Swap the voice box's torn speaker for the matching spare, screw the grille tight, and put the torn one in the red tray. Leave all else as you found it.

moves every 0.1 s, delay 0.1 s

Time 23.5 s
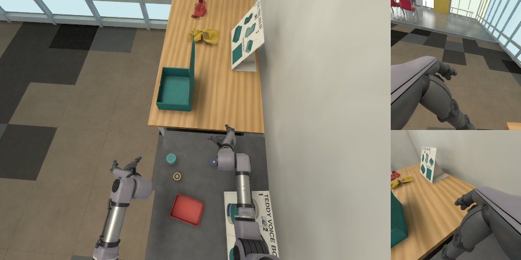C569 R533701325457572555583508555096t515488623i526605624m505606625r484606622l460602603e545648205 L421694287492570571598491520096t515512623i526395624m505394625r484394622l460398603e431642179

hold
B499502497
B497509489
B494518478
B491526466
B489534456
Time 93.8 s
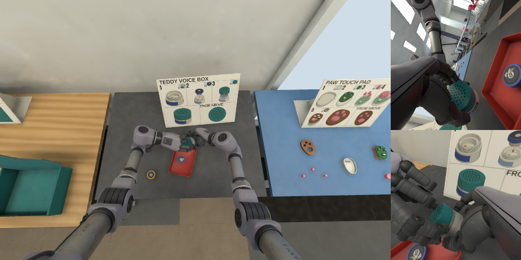C569 R494712313442577476469507595034t516513624i523578626m505545563r488543556l472540551e544646230 L487706309562572531424544548067t514494624i524412626m505413625r489459565l473462559e434646241

R501500498506507504500 L500500501466458482500
R501500497506507503500 L501500499466458481500
R501501498505506503500 L501500499466459482500
R500501499506506503500 L500500499466459482500
R501500498506507503500t504537490 L500500500466458482500
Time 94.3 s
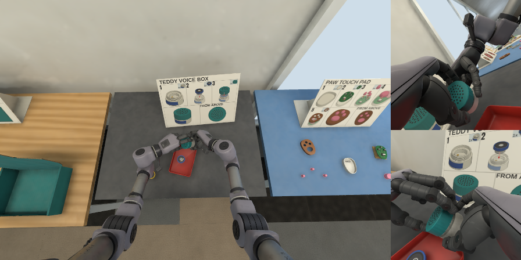C569 R494712313435575491481495598034t516513624i523578626m505545563r488543556l472540551e542649221 L486706309562572530443568453067t514494624i524412626m505413625r489459566l473463560e438651220

R501500497506507503500 L501500499466459483500t501498500i500501500m500502500
R500501498505506503500 L501500499470462484500t501494500i500504500m500505500
R500500500504505502500 L500499500476469487500t500491500i499508500m500509500
R500500500502503501500 L499498501486481493500t500495500i499510500m500505500
L499498501495492498500t500496500i500504500m500505500
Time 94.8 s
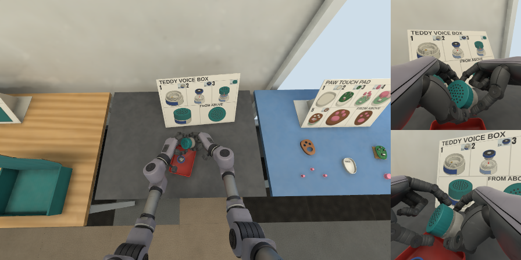C569 R490711317431573505492486599033t514513624i523578626m505545563r488543556l472540551e535649220 L483706314562572531507535406055t515488624i524418626m505418625r489459566l473463560e445651205

R500500500500501500500 Lt500499500i500500499m500501500
R500500500 L501499500500500500500t501492499i500502499m500503499r500500499l500500499
Lt501485499i500506500m500506499r500500497l500500497
L500500500t502482498i499508500m500508498
Lr500500497
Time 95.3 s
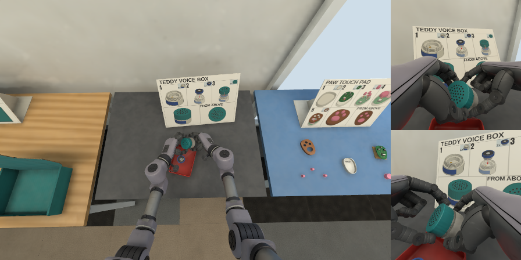C569 R494712312431572506493485599033t514513624i523578626m505545563r488543556l472540551e538650214 L487706309562572532511533406053t515487624i524420625m505419625r489459564l473463558e450651198

Lt502482498i499510499m500510498r500500497l500500498
L500500500502502501500l500500498
R500499501499498499500 L500500501511513506500r500500497l500500498
R500499502497495498500 L500500501521525511500r500499497l500500498
R499498503495494498500 L499499501529534515500
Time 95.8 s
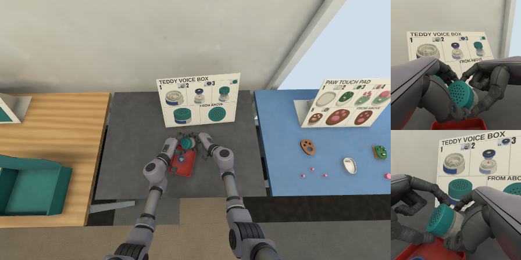C569 R490711317432573503491487599033t514513624i523578626m505545563r488543556l472540551e535649220 L483706314562572532496543410052t515487624i523420626m505420625r489459559l473463555e446651205

R499498503494494497500t508537490 L500499501532538517500t501481497r500499498l500499498
R500499502494493497500 L499500500534540518500
R500499503494493497500 L499500501535541518500r500499498l500499498
R500499503494493497500 L500500501535542518500
R500499502494493497500 L500500500534542518500
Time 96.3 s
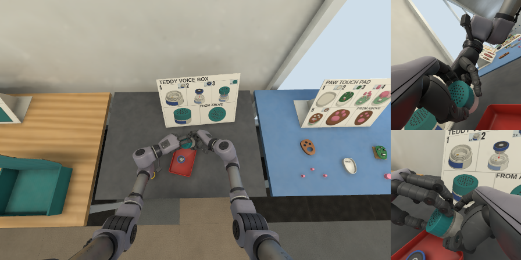C569 R494712313436576488479498598034t515513624i523578626m505545563r488543556l472540551e542649221 L487706309561572533433569474052t515487624i523420626m505420625r488458556l473461552e438652219

R500499501494493497500 L500500500535542519500l500499499
R500499502494493497500 L500500500535542519500
R500500502494493497500 L500500500534542519500
R500500502494493497500 L500500500533541519500
R500500501494493497500 L500501500534541519500
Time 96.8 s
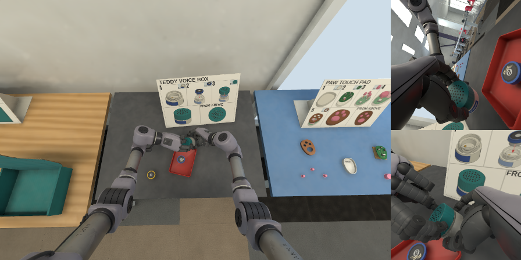C569 R494712313443577472467510594034t516513624i523578626m505545563r488543556l472540551e544646230 L487706309562571533431529566052t515487624i523420625m505420625r488457556l472460551e434646241

R500500501494493497500 L500501500534541519500
R500500501494493497500 L500500500534541520500
R499500502494494496500 L500500501534539519500t500486498i500507499m500507498l500499500
R499500501495495497500 L500500501531537517500t500495500i500502500m500502500l500499500
R499500501495495497500 L500499500526531515500t500501500i500499500m500499500l500501500
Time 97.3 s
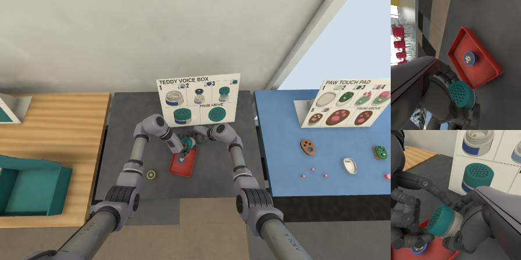C569 R494712313452577457456521587034t516513624i523578626m505545563r488543556l472540551e545642240 L487706309562571532497461592052t515487624i523420625m505420625r488457556l472460551e440645242

Rt505537490 L500499500515517509500l500501500
L500500501t500501500m500499500
L500501500i500499500
L500501500498497499500t500503500i500497500m500497500
R500499500502502501500 L501500500489487494500t500506500i501493500m500494500r500501503l500501502
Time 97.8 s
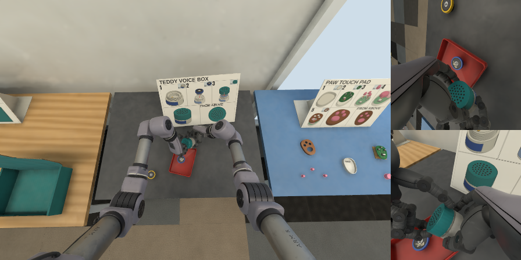C569 R494712313455576453454525585034t516513624i523578626m505545563r488543556l472540551e545639244 L487706309562572532521446581056t515489625i524418626m505418625r488457556l472461551e444647238

R500499499504504502500 L500500500480476489500t500505500i501494500r500502506l500501504
R500500498505505503500 L499500501472467485500t500503500i500497500r500503507l501502505
R501500499505506504500 L499500500467462483500r500501506l500501505
R501500499506507504500 L500499501464459481500r500500504l500500504
R501500498506507503500 L499500500465458481500r500500503l500500503
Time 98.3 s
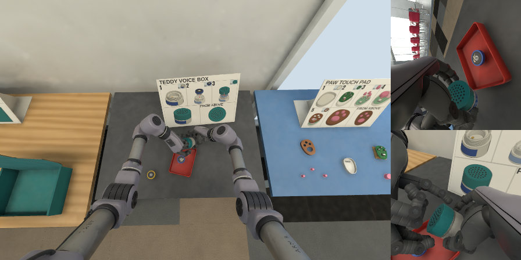C569 R494712313448577463460516590034t515513624i523578626m505545563r488543556l472540551e545643238 L487706309561572532465489593067t515494625i524412626m505412625r489460563l473463557e438644244

R501500497506507503500 L499501499466459482500r500500502l500500502
R501500498506507503500 L500501499465459482500
R501501498506506503500 L500500500466459481500
R500500499506506503500 L500500500466458481500
R500500498506507503500 L500501499466458482500
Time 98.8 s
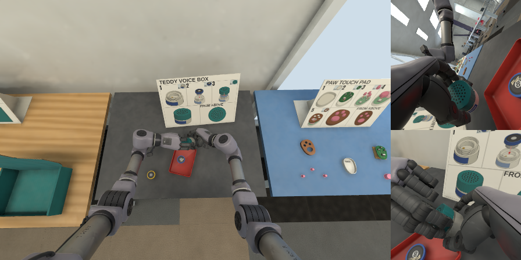C569 R494712313440577479471504596034t515513624i523578626m505545563r488543556l472540551e544647228 L487706310562572531421554531067t515495625i524412626m505412625r489460566l473463559e435646239

R501500498506507503500 L501501499465458481500
R501500498506507503500 L500500499465458481500
R500500499506507503500 L500500499466458482500
R500501498506506503500 L500500499466459482500
R501501498506506503500 L501500499466459482500t500499500i500501500m500502500
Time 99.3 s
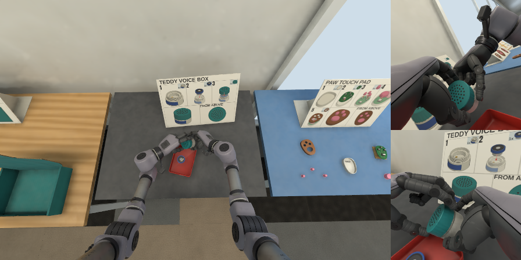C569 R494712313434575495484492598034t515513624i523578626m505545563r488543556l472540551e541649220 L487707309562572531456564437067t515495625i524412626m505412625r489460566l473463559e440652215

R501501498505506503500 L501500500470463485500t500495500i500504500m500505500
R500500500504506502500 L500499500474468487500t500492500i499508500m500509500
R499500499502503501500 L499498500486480492500t500490500i499510500m500505500
R499499500501501501500 L499499501495492497500t500496500i500504500m500505500
Lt500501500m500501500
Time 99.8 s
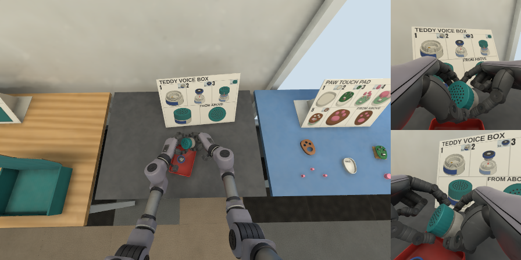C569 R494712312432573506492485599034t515513624i523578626m505545563r488543556l472540551e538650215 L487706309562572532510533406054t515488625i523420626m505419626r489460566l473463559e450651199

Lt501495499i500503499m500504499r500500499
L501500499t501487498i500506499m500506498r500500497l500500498
L501500499t501481498i499508499m500508498
Lt501483498r500500497l500500497
Lt501482498i499510499m500510498r500500497
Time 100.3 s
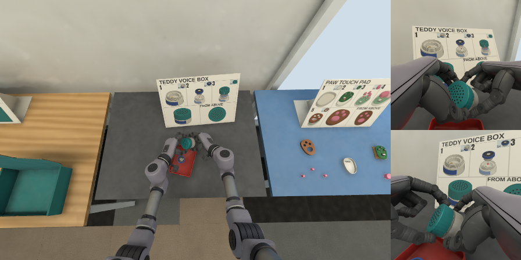C569 R494712312431573506492485598034t515513624i523578626m505545563r488543556l472540551e538650214 L487706309562572532510533406052t515487624i523420625m505420625r489460563l473463558e451651199

R500500501499499499500 L500500500506506503500l500500498
R500500502498497498500 L500500500516518509500r500500497l500500498
R500499503496495498500 L500499501525530514500r500499497l500500498
R499498504495494498500 L499499501531537517500
R499498504494493497500 L499500501534540517500r500499497l500499498
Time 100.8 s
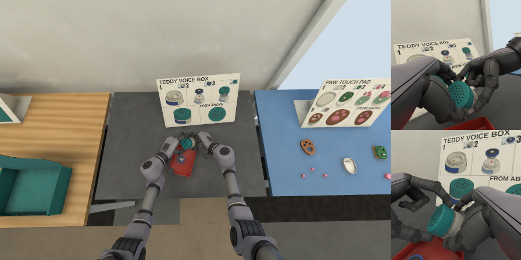C569 R490711318433574499487489598034t515513624i523578626m505545563r488543556l472540551e536649222 L483706315561572532476555420051t514487624i523421625m505420625r488459559l473463554e443651209

R500499503494493497500 L499500500534541517500
R500499503494493497500 L499500500535542518500
R500499503494493497500 L499500500535542519500t502482498r500499499l500499498
R500499503494493497500t505537490i497465489 L499500500534541518500
R501499502494493497500 L500500500533542518500
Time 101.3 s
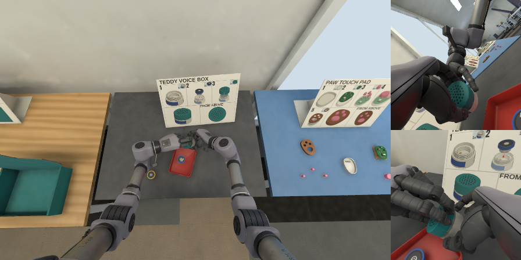C569 R494712313438577484474500597034t515513624i523578626m505545563r488543556l472540551e543648224 L487706309561572534423564503051t514487624i523421625m505420625r488458556l473461552e436650227

R500499503494493497500 L500499500534542519500
R500499503494493497500 L499499500534542520500
R500499502494493497500 L499500499534542519500
R501500502494493497500 L500500500534542519500
R501499502494493496500 L500500500534541519500
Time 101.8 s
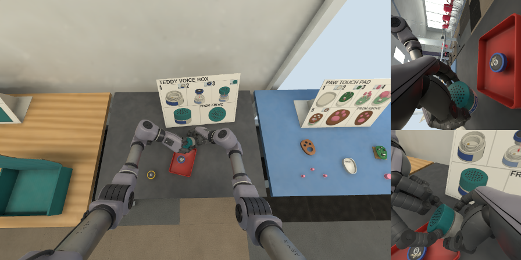C569 R494712314446577468463512592034t515513624i523578626m505545563r488543556l472540551e544645233 L487707309562571533446508584051t515488624i523422625m505421625r488458556l472461551e435644244

R500499502494493496500 L500500500534541519500
R499500501494494497500 L499500499532539518500t501491499i500504499m500504499l500499500
R500500501495494498500 L499500500528535516500t500499500i500500501m500501500l500500501
R500500501496496498500 L500500500520524512500t500501500i500499500m500499500l500501500
L500500500509511506500l500501500
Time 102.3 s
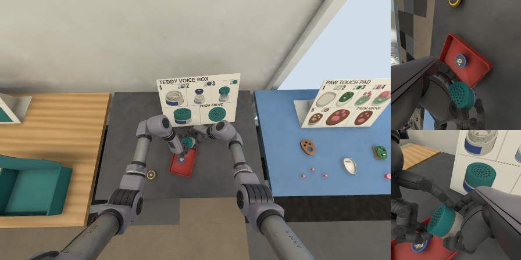C569 R494712314454576454453523585034t515513624i523578626m505545563r488543556l472540551e545640243 L487707309562572532516449584054t515489624i523421626m505420625r488458556l472461551e442646240

R500499500 Lt500501500i500499500m500499500
Li500498500m500498500
R500500500501501501500 L500500500494493497500t499504500i500495500m500495500
R500500500503503502500 L500500500484481491500t500505500i501493500m500494500r500502505l500501504
R500500499504505503500 L500500500475470487500t500504500m500495500r500503506l500501506
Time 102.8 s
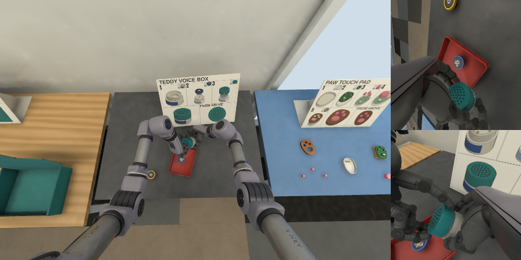C569 R490711319454576454454523586033t514513624i523578626m505545563r488543556l472540551e541638250 L483706315562572532514450586060t515492625i524417626m505416625r488458556l473461551e440646244

R500500498505506503500 L500500500469463484500t500501500r500502508l500500506
R501500498505506503500 L500500500467461482500l500500504
R501500498506506503500 L499500500466460481500r500499504l500500503
R501501498506507504500 L499500501465458481500
R500501497505507504500 L499500500465459481500r500500501
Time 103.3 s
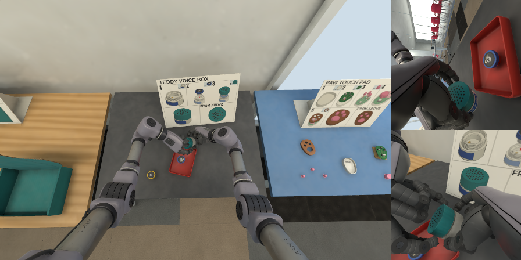C569 R494712314445577468463512592033t514513624i523578626m505545563r488543556l472540551e545644235 L487707309562572532445510583066t515494625i524413626m505413625r489460565l473462559e436644245

R501501498505507504500 L500500499465458481500
R501500498506507504500 L500501499466458482500
R501500497506507503500 L500501499466458482500
R500500497506507503500 L500501499465458481500
R499500499506506504500 L500500500465458481500
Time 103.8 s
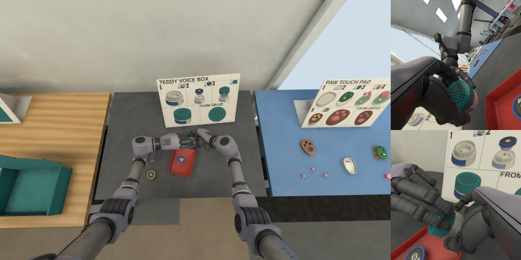C569 R494712313437576483474500597033t514513624i523578626m505545563r488543556l472540551e544648226 L487707310561573531423564501066t515494625i524413626m505413625r489460566l473462559e435649233

R500501499506506504500 L500500500466458481500
R501501498505507504500 L501500500466458482500
R501501497505507503500 L501500499466458482500
R500501498505506503500t508537490 L501500499468461483500t500497500i500503500m500503500
R500500499505506503500 L500500499471464485500t500494500i499506500m500507500
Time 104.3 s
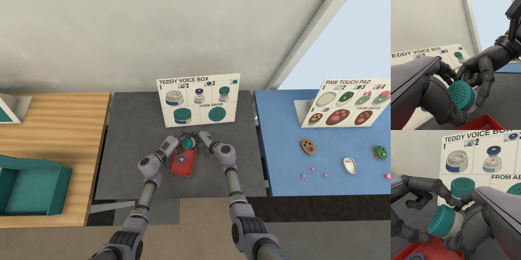C569 R494712313431573499486489598033t514513624i523578626m505545563r488543556l472540551e541649219 L487707310562572531478554418066t515494625i524413626m505413625r489460566l473462559e444652208

R500500499504504502500 L499499500480474490500t500491500i499509500m500510500
R499500500502502501500 L499499500491487495500t500496500i500504500m500505500
L500499501t500496500i500498500m500499500
Lt501495500i500502500m500502500
L501500500500500500500t501489499i499507499m500506499r500500497l500500497
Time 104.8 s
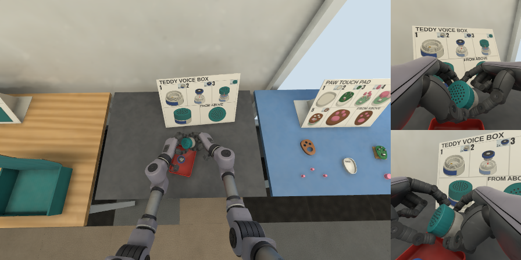C569 R494712313429571505492484598034t515513624i523578626m505545563r488543556l472540551e539650216 L487707310562572532510533406055t514488625i524417626m505418625r489460566l473462559e451651199

L500500499t502484498i499511499m500511498
Li499509499r500500497
L500500500t502483498i499511499m500511498r500500497l500500498
R500500501499499500500 L500500500506507503500l500500498
R500499501497497499500 L500500500516519508500r500500497l500500498
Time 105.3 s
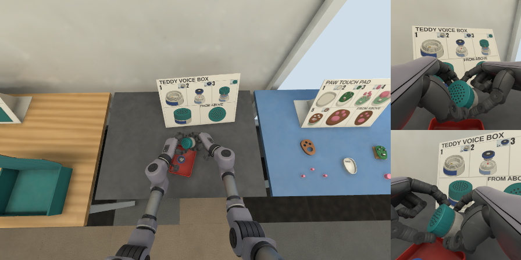C569 R494712313429571505491484598034t515513624i523578626m505545563r488543556l472540551e539650216 L487707309562572532509534406051t515486625i524419625m505420625r489460561l473462556e451651199

R500499502496495498500 L500500500525529513500i499510499r500499497l500500498
R500499503495494497500 L500500501531536516500
R500499503494494497500 L499500501534540518500r500499498l500499498
R499499503494493497500 L499499501535541518500
R499499502494493497500 L499499500534541518500t501482497r500499498l500499498
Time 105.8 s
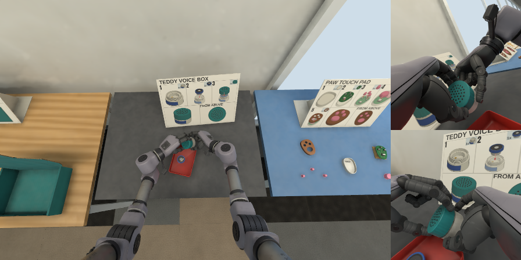C569 R494712313433574492481493598034t515513624i523578626m505545563r488543556l472540551e542649220 L487707310561572532448568448051t515487625i523420625m505421625r488459558l473462553e442652213

R500499502494493497500 L500500500534541518500
R500499502494493497500 L500500500534541518500
R500500502494493497500 L500500500534541518500m500509498r500499499l500499499
R500500502494493497500 L500500500534541519500
R500500502494493497500 L500500501534541519500
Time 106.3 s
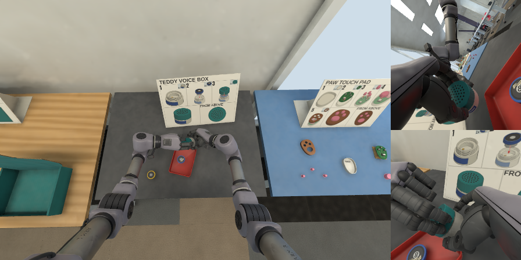C569 R494712313439575476469505595034t516513624i523578626m505545563r488543556l472540551e544647228 L487707309562571533423548542051t514487624i523420625m505421625r488458556l472461551e435647237

R500500502494493497500t504537490 L500500501534542519500
R500500502494493496500 L500500500534542519500
R500500502494494496500 L500500500534541519500
R500500501494494497500 L500500500535541520500
R499500501494493497500 L500499500533538518500t501491499i500504500m500505499
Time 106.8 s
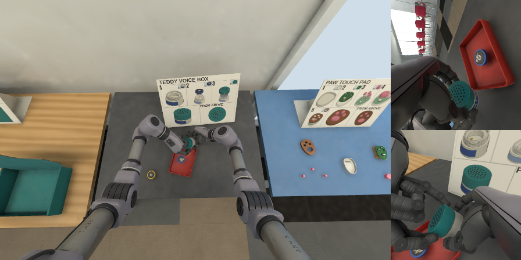C569 R494712313447575461458517589034t515513624i523578626m505545563r488543556l472540551e545643238 L487707309562571532474480595051t514487624i523420625m505421625r488457555l472460551e438644245

R500500502495494497500 L500499501529534516500t500501500i500501500m500501500
R500500501496496498500 L499499501521524512500i500499500m500499500
R500501500 L500499501509511505500
L500500500t500500499i500499500m500499500
Lt500501500i500499500m500499500
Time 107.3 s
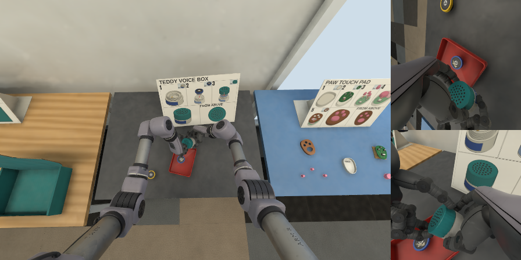C569 R490712318453574452453525585033t515513624i523579626m505545563r488543556l472540551e542637252 L483706315562572532522445581055t514489624i524418626m505419626r488457555l472460551e440646243

R500499500502501500500 L500500501494492497500t500505500i500495500m500495500r500500501
R501499499503503501500 L500500500484481492500t500506501i501493500m500492500r500502505l500501504
R500500499504504503500 L500500500475471487500t500504500i500495500m500494500r500503506
R500500500505506503500 L500500500469463484500r500503507l500501505
R501499499506507503500 L500500501466460482500t501500500r500501506l500501505
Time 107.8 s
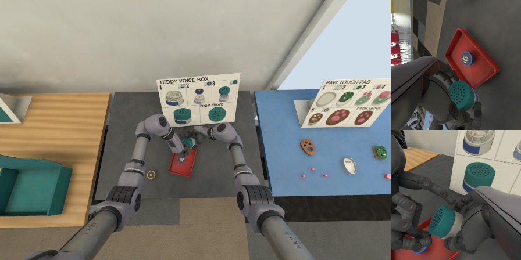C569 R494712313449575458456519588033t514513624i523578626m505545563r488543556l472540551e545640243 L487707310561572532488468594067t514494625i524412626m505412626r489460560l473461554e441645242

R501499498506507503500 L499500499465459481500m500501500
R501500497506506504500 L499500499465459481500l500501503
R501500498506507504500t508537490 L499501499465459481500
R501500498506507503500 L500501500466458481500r500500501
R500500498506507503500 L500501499465458481500
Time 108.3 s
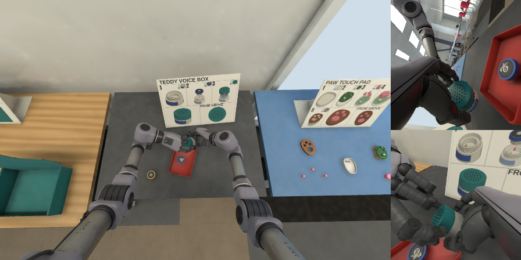C569 R494712313440576474467507594033t515513624i523578626m505545563r488543556l472540551e545646232 L487707310562572531427538557067t515494625i524412626m505413626r489460565l473462559e435645244

R500500498506506503500 L501500499466459482500
R501500498506507503500 L501500500466459482500
R501500499506507503500 L501501499466458482500
R500500498505506503500 L500501498466458482500
R500500498506507503500 L501500499465457481500
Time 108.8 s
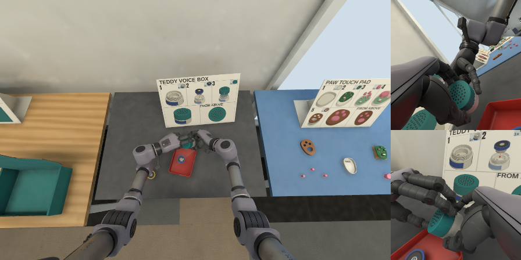C569 R494712313434574489479495598034t516513624i523578626m505545563r488543556l472540551e543648223 L487707310561573531438568462067t515494625i524412626m505413626r489460566l473462559e438651224

R501500498506507503500 L501500500466458482500
R501501498505506503500 L501500499469461483500t500498500i500502500m500504500
R500500499505506503500 L500499499472465485500t500494500i499506500m500507500
R500500499504504502500 L500499500480474489500t500491500i499509500
R499500500502502501500 L499499500490487495500t500490500i499509500m500505500
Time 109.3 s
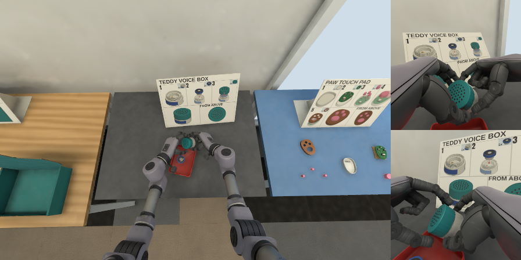C569 R490711318430571504490485598034t516513624i523578626m505545563r488543556l472540551e536649222 L483706315562572531503537407060t515491625i524416626m505417626r489460566l473462559e445651207

L500499500497496499500t500497500i500504500m500505500
Li500501500m500503499
Rt505537490 Lt501491499i500504499m500505498r500499498l500500498
Lt502484498i499508499m500508498r500500497
Lt502483498l500500497
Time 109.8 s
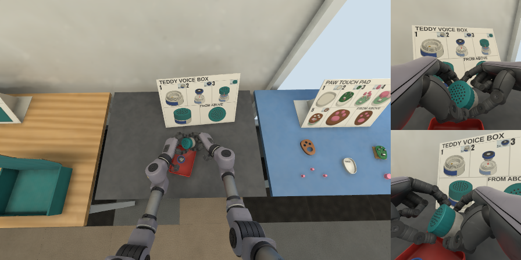C569 R494712312430571505491484598034t516513624i523578626m505545563r488543556l472540551e539650216 L487707310562572532511532406053t515488625i524419625m505420625r489460565l473462558e451651199

R500500501499499499500 L500500500506507503500t502482497i499510499m500511498r500500497
R500500501497497498500 L500500500515518508500r500500497l500500498
R499499502496495498500 L500499501525529513500i499511499l500500498
R499499503495494498500 L499499501531536516500r500500497l500500498
R499499503494494497500 L499499501533539517500
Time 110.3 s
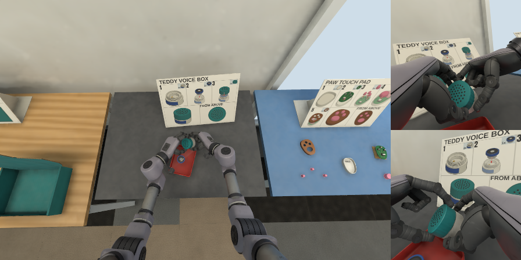C569 R490711318431573499486488598034t515513624i523578626m505545563r488543556l472540551e536649223 L483706315561572532477555420051t515487624i523420625m505421625r489460561l473462555e443651209

R499500502494493497500 L499499500534541518500i499509499r500499497l500499498
R499500502494493497500 L500499500535542518500
R500500503494493497500 L500500500535542518500
R500500503494493497500 L500499500535542518500m500509498r500499498l500499498
R499500503494493497500 L500499500534542518500
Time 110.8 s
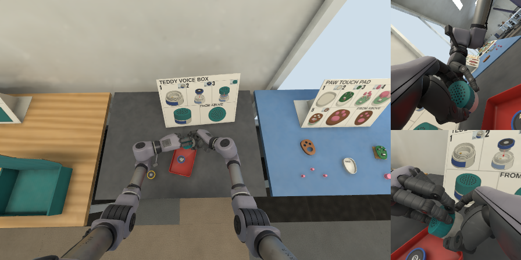C569 R494712313436575483473499596034t515513624i523578626m505545563r488543556l472540551e543648225 L487707310561572533423564502051t515488624i523421625m505421625r488459558l473462553e437650228

R499500502493493496500 L499499500534542519500
R499500503493493496500 L500499500534542519500
R500501502494494497500 L500500500532539517500
R500501502495495498500 L500500500528535516500
R500500501496496498500 L500500500520524511500
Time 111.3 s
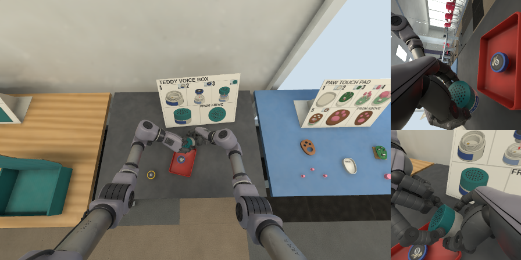C569 R494712313443576468463511592034t515513624i523578626m505545563r488543556l472540551e545645234 L487707310562571532444512582052t517488624i523421625m505422625r488458556l472461551e436644244

L499499500509511505500t497481498m500508498r500499500l500499500
L499500499502503502500
hold
Lt494481497
Rt502520497i498481497 L499499500499499500500
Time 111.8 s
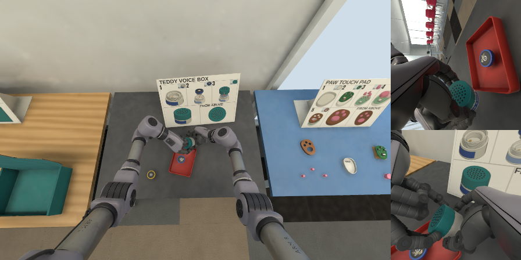C569 R494712313445576465461513591034t516513624i523578626m505545563r488543556l472540551e545643237 L487707310562572532456498590051t519488625i523421625m505422625r488457556l472460551e437644246

R500500500500498500500t500501500i500500501 L499500500497497499500
Rt500499500i500501500 L499500500497496498500
L500499500498497498500
Rt500500499i500500499
Rt500499500i500501500
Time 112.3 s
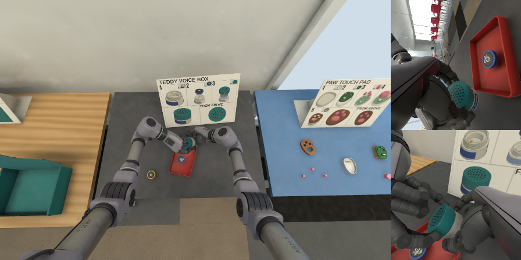C569 R494712313445576465460513590037t516511625i524581626m505545563r488543556l472540551e545643237 L487707309562572532451503587051t513487624i523421625m505421626r488457556l472460551e436644246

Rt500496500i500504500m500500501 L500500500500500500500
Rt500492500i501508500m500499505r500498504l500499504 L500500500
Rt500494500i501508500m500500506r500499505l501497505 Lt503482498i500508499m500510498
Rt499497500i500504500m500500506r500499505l501498506
R501499501m500500506r500499506l500499505 L499500500
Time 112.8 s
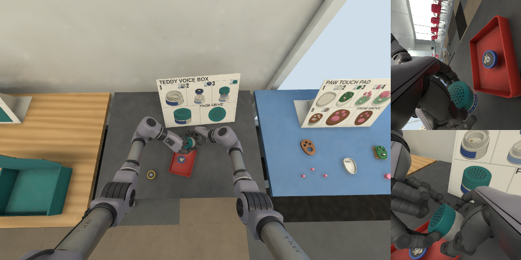C569 R494712313446576464459513590048t516504624i524589626m505544568r488541560l473538555e545643238 L487707310562572532451503587051t513487624i523421625m505420626r488457556l472460551e436644246

R507491505t499497500i500503500m500499505 L494502496
R515482511t500496500i500504500r500499504l500500502 L486505491499498501500
R521475514l500500501 L475504486496494503500
R523472515 L466500484493489506500
R521473515 L459498482492486507500
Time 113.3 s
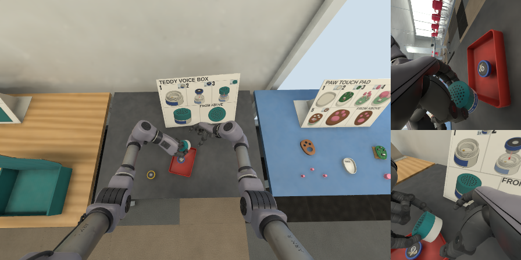C569 R497703323446576464459513590053t515500624i525592626m505543574r489540566l473538559e544642244 L475708311557575533446505584052t514487624i523421625m505421626r488457556l472460551e429645246

R518478512 L459497482491486507500
R512485508 L458498480490485507500
R504495503 L460498481491486507500
L460499479491486507500t503481498
L461499478491486507500
